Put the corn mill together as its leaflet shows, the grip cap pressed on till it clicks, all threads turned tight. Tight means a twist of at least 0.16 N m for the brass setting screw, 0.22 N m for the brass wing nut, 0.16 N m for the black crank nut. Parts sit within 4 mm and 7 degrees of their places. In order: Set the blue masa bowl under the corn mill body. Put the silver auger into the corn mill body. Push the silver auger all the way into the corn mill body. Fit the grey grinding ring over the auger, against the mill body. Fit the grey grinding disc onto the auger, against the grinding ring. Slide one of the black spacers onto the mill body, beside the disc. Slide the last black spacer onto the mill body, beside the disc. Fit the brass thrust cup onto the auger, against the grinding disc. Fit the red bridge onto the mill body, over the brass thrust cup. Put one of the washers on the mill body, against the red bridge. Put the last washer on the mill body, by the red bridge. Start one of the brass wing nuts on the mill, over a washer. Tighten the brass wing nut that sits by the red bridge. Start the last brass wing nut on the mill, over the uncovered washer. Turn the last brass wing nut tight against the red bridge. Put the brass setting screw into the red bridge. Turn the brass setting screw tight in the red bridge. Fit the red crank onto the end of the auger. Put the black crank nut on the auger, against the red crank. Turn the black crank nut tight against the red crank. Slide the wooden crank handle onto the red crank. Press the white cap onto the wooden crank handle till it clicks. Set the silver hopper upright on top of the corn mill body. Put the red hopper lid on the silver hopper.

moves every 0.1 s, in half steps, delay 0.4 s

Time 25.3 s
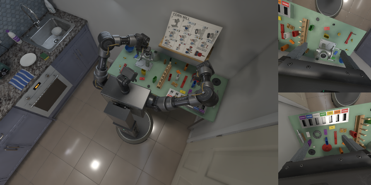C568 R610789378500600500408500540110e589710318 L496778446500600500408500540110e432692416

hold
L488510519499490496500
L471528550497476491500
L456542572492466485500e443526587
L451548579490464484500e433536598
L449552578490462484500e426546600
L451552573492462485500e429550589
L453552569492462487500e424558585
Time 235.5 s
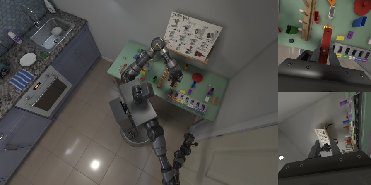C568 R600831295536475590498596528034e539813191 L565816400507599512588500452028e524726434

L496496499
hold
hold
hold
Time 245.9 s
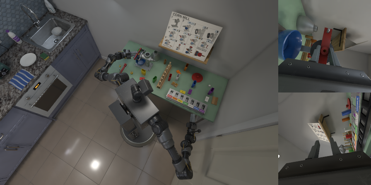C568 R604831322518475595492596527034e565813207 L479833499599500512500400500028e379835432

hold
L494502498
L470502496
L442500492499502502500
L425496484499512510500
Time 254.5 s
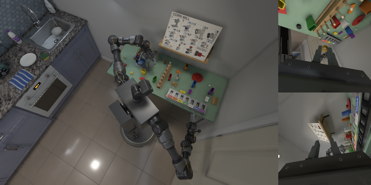C568 R604831322518475595492596527034e565813207 L521811448547570445587451512020e427768483

L450492604503504463500
L450502604504502461500
L450510602506502462500
L447522599508500463500
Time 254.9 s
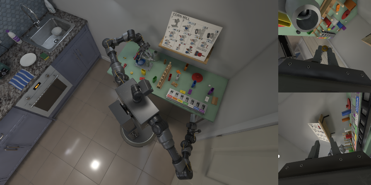C568 R604831322518475595492596527034e565813207 L512805466557556441575434509020e412774480

L448528595510500461500e507502504
L446538588510498461500
L446542581512496462500
L452546564510496468500
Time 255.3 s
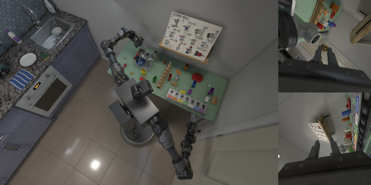C568 R604831322518475595492596527034e565813207 L501805489571539441551414505020e407777478

L461544550511496472500e496534499
L464542539510496476500
L465544531510496476500
L465546524510494476500
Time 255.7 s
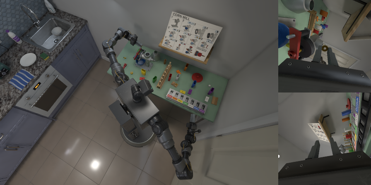C568 R604831322518475595492596527034e565813207 L490813507580523444527404500020e409779479

L468550521510494476500
L480554510510494476500
L497556495512494476500
L506542489507496483500
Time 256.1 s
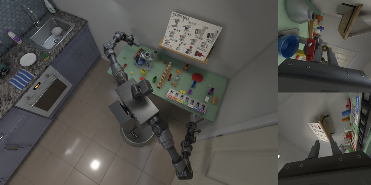C568 R604831322518475595492596527034e565813207 L482822514584512447509401493020e409786479

hold
L499502496501500498500
hold
L501500498
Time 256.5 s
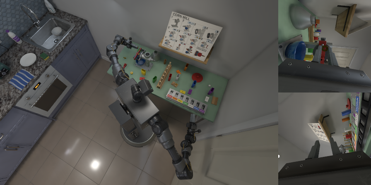C568 R604831322518475595492596527034e565813207 L479832516588501452493401486020e414796480

L502500501
L507500498502500501500
L508498494
hold
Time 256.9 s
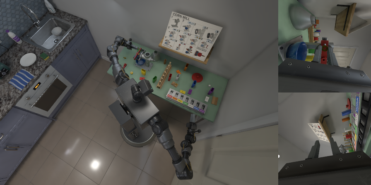C568 R604831322518475595492596527034e565813207 L479833515588499452491401485020e414798480

hold
hold
L500500500
hold
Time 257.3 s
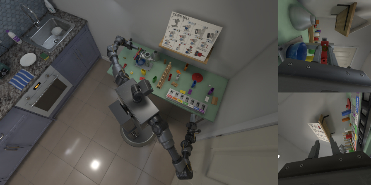C568 R604831322518475595492596527034e565813207 L480833514588500452492402484020e414798480

L503500497
L508500494500502500500
L515500492
L518498491
L518500489
L516498490
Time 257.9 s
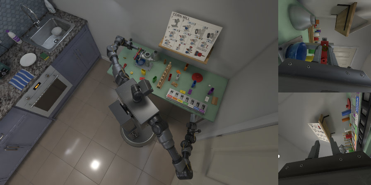C568 R604831322518475595492596527034e565813207 L481833514588500452492402484020e414798479

L513500494
L506500496
hold
hold
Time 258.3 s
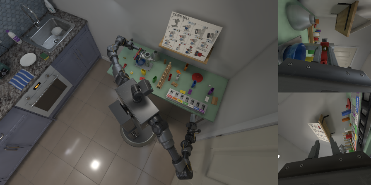C568 R604831322518475595492596527034e565813207 L484833513587500451492402485020e414799480

L500500500500500500510
hold
hold
hold
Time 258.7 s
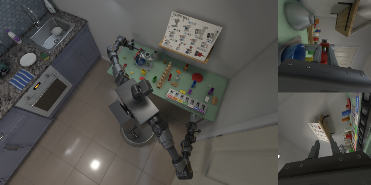C568 R604831322518475595492596527034e565813207 L485833512587500451491402485020e415799480

L497498501
L475498511496500507500
L444496524493498515500
L422484519489496526500
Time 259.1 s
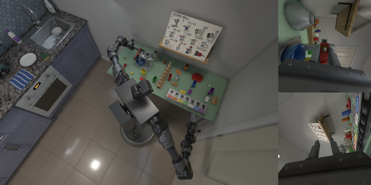C568 R604831322518475595492596527034e565813207 L485833512587500451491402485030e415799480

L420468499487496534500
L441456466484494537500
L467450439484494537500e395436441
L495452423486494537500
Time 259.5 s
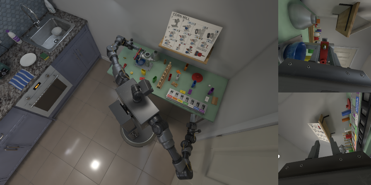C568 R604831322518475595492596527034e565813207 L480833514587503452496401487030e413797479

L514456416486492537500
L530464415486490537500
L540470416486490537500
L548478417486490537500
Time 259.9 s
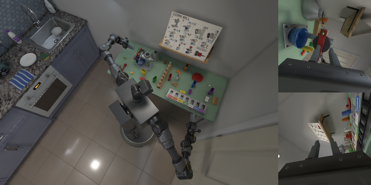C568 R604831322518475595492596527034e565813207 L468825509586520454521402497030e395784472

L554482419486488537500
L559488420488488538500
L563492422488486536500
L568498425488486536500
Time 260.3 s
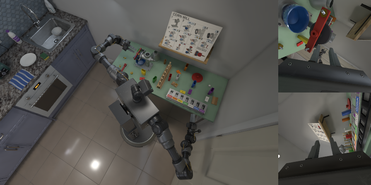C568 R604831322518475595492596527034e565813207 L473818492582537457545411509030e382778461

L570500426490484537500
L573504429490482537500
L575508432493480535500
L578512433493480535500
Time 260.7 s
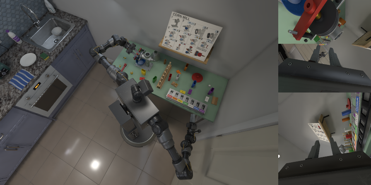C568 R604831322518475595492596527034e565813207 L484815476573555460565427521030e382778461

L580516433495480536500e635504571
L581520438495478534500e648496563
L583522439497478535500e663486555
L584526441497476535500e669464536
